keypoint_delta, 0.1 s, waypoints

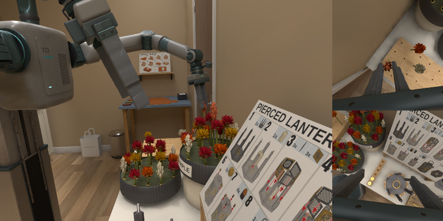R -71 58 395, 35 93 14, 37 0 -93, 128. L 185 225 1031, 15 98 -15, -70 0 -72, 24. Base. Camera 475, -1 23 97, 100 5 0

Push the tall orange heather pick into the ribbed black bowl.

R500500500500500499500500499 L460420450504500504496500496 B500500500
